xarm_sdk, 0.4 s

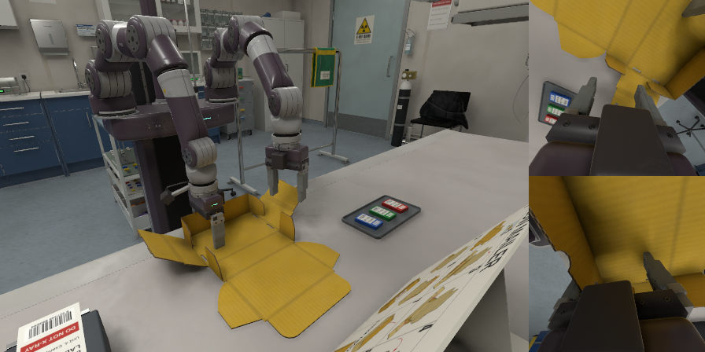R 466 -102 16, -1 0 -100, 100 2 -1, 91. L 573 75 119, 4 0 -100, -94 -34 -3, 70. Base. Camera 1037 -339 428, -74 55 -39, 60 80 -3
right.set_servo_cartesian([465.8, -101.7, 15.7, -179.6, -0.1, 91.1])
right.set_gripper_position(826)
left.set_servo_cartesian([572.6, 75.1, 119.3, -178.0, -0.7, -70.1])
left.set_gripper_position(633)
base.move(0.0, 0.0, 0.0)

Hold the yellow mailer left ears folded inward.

right.set_servo_cartesian([462.6, -101.8, -0.6, -178.1, 0.0, 91.0])
right.set_gripper_position(818)
left.set_servo_cartesian([589.8, 59.7, 80.8, -178.0, -0.2, -88.4])
